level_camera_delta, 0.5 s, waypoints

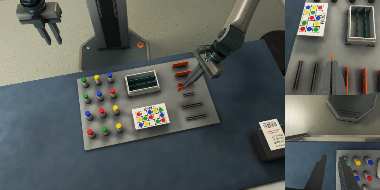R -336 737 570, 0 100 0, 100 0 6, 28. L 180 887 463, -45 87 -21, -42 0 91, 1. Base. Camera 1791, 0 91 42, 100 0 0

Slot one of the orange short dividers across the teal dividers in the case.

R500500500 L391487519500427500499
